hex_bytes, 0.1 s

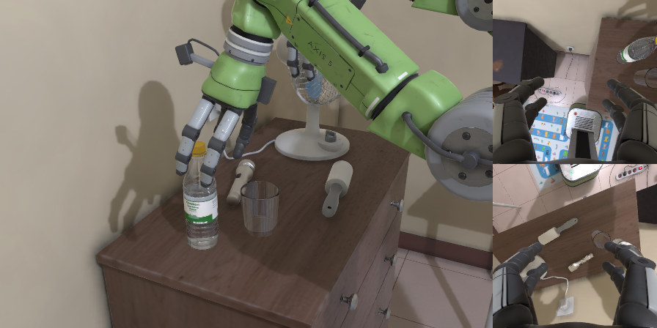R 138 259 978, 2 100 -1, -72 1 -70, 94, tips 18 -57 147, 18 53 147, -18 53 147, -18 -53 147. L -53 301 657, -32 95 2, 34 9 94, 95, tips 18 56 147, 18 -55 147, -18 -55 147, -18 55 147. Camera 593, -1 43 90, 100 2 0

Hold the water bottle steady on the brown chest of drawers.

7E88147F48177E990561E80082A8038007DF8028007DF80280082180280285180E84193E7B84E880082C80D8008558008008558008007AA800
